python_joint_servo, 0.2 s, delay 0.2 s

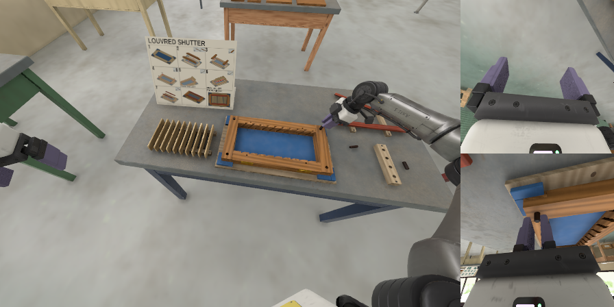R joints 76 78 -84 79 -76 73 117, 491 -581 74, 15 25 -96, -87 49 -1, 15. L joints 117 56 -103 102 107 -97 45, 501 323 290, 0 0 -100, 0 -100 0, 94. Torso joints 308. Base. Head -21 60. Camera 222 -24 589, 47 -18 -87, -36 -93 0
right.servo_j([1.319, 1.368, -1.471, 1.375, -1.332, 1.272, 2.035])
right.gripper.move(0.015)
left.servo_j([2.044, 0.981, -1.790, 1.772, 1.862, -1.694, 0.783])
left.gripper.move(0.094)
torso.move(0.308)
base.move(0.000, 0.000, 0.000)
head.move(-0.364, 1.046)

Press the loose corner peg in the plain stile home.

right.servo_j([1.379, 1.293, -1.506, 1.421, -1.590, 1.436, 2.212])
right.gripper.move(0.000)
left.servo_j([2.044, 0.981, -1.790, 1.773, 1.862, -1.694, 0.783])
head.move(-0.363, 1.046)
